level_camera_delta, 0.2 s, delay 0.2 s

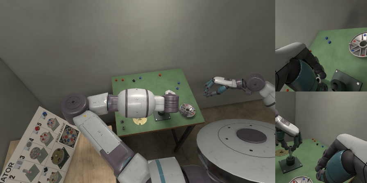R 433 844 584, -48 86 -15, -70 -28 66, 0, tips 21 51 153, 30 65 154, 6 63 154. L 171 906 544, -21 97 10, -34 2 -94, 14, tips 21 -40 153, 30 -71 155, 6 -76 154. Base. Camera 1029, 0 81 58, 100 0 0

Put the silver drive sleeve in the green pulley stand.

R500500500t501502500i500497499m501499500 L500510500500500500487t501490497i500507498m500504498 B500500500
